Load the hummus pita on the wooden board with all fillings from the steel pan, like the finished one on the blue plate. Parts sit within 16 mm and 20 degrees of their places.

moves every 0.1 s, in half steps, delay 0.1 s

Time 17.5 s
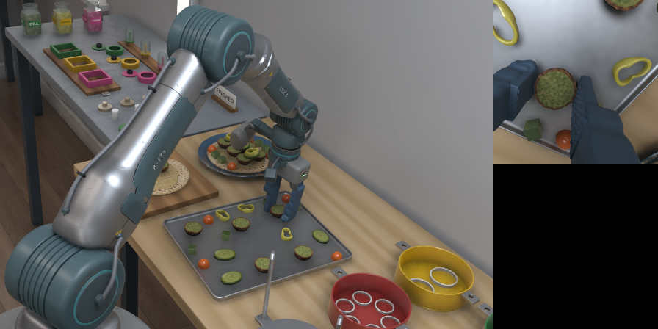C531 R536713555493600506424491564037e496592487

R486428502500498500500
R467428508
R437442518498496499500
R412462524500496500500
R396482529500494500500
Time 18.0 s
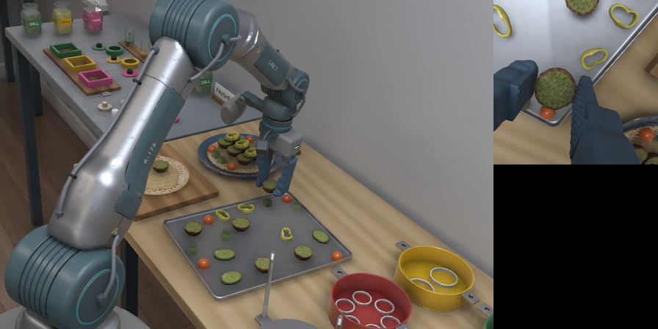C531 R525698558494600505423492563037e488584484

R392492531
R390498530499494502500
R390498530
R390498530502494501500
R390498530
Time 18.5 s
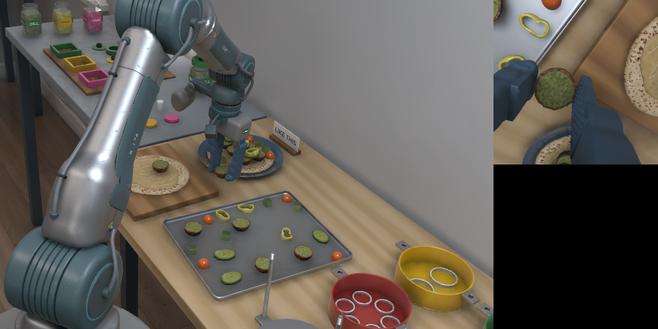C531 R498698567494600505420492559037e475582487

R390496530502496501500
R390498530500496503500
R390502530500494503500
R394506528502494501500
R406512525500494500500
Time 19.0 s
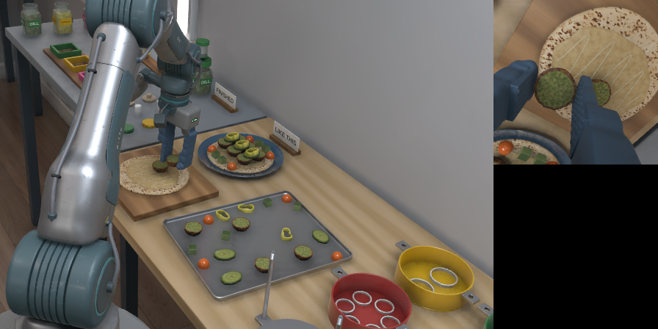C531 R470699575493600505417492556037e462584492

R422514521
R445514514
R467510508502498501500
R484504501
hold
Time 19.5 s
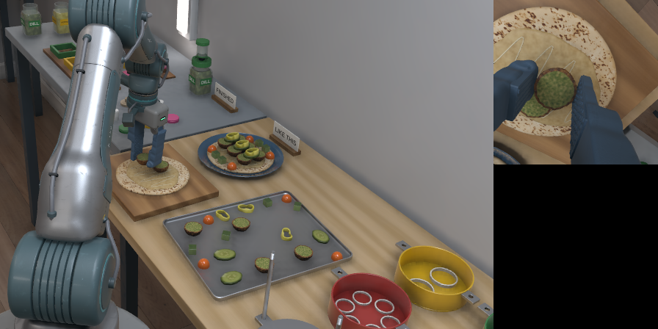C531 R457702579493600504416492554037e457586495

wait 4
R502496497
hold
hold
hold
R502508497
R504520495
R504528495
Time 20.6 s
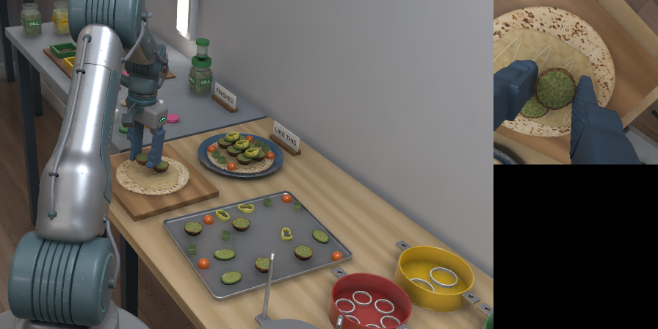C531 R457703579493600505416492554037e457587496

R502528497
R501522498
R501514498
hold
hold
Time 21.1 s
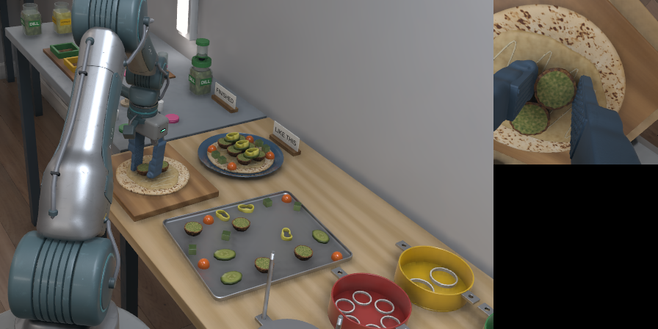C531 R457710579493600504416492554037e457589498

hold
R500498497500500500510
R500498497500500500509
hold
hold
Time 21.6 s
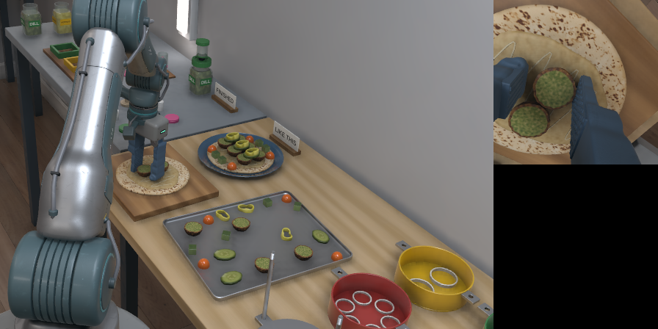C531 R457710579493600504416492554046e457589498

hold
R500490497
R498482499
R498464499
R501450496
